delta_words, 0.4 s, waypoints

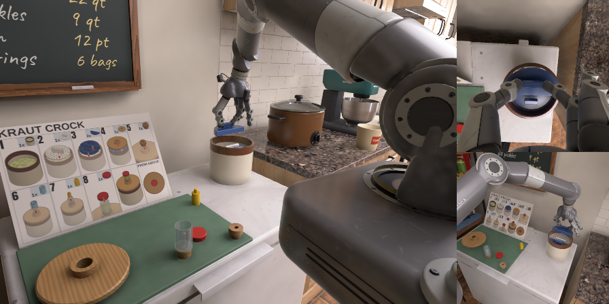R 9 250 1058, -18 96 21, 75 0 66, 37, tips 0 -32 176, 30 102 174, 0 29 178, -30 98 176. Camera 472, 2 34 94, 100 -5 0

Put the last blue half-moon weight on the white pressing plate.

R down 20 near 1 tipaway 0 close 15t500521493i500506496m500468487r500500500
